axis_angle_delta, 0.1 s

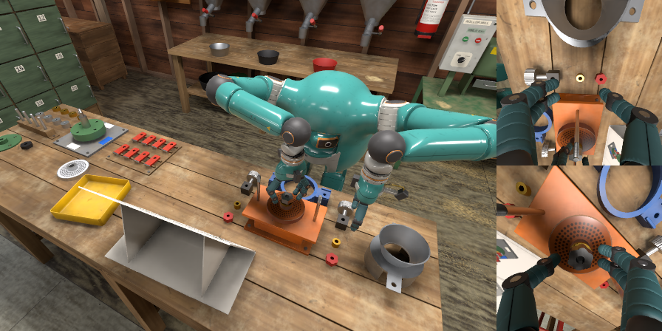R 496 -2 138, 0 -1 -100, -71 70 0, 55, tips 0 -37 145, 12 36 147, -12 36 146. L 495 199 157, 0 0 -100, 100 0 0, 59, tips 0 39 145, 12 -38 147, -12 -37 147. Base. Camera 1025 134 726, -68 -34 -66, -44 90 -1

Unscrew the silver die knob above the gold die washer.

right position: 0.0 0.0 0.0; gripper: 5.4; thumb: 0.0 0.2 0.0; index: 0.0 -0.2 0.0; middle: 0.0 -0.2 0.0
left position: 0.0 0.0 0.0; rotation: 0.44 -0.84 0.32 0.2; gripper: 6.0; thumb: 0.0 0.0 0.0; index: 0.0 0.0 0.0; middle: 0.0 0.0 0.0
base: 0.0 0.0 0.0
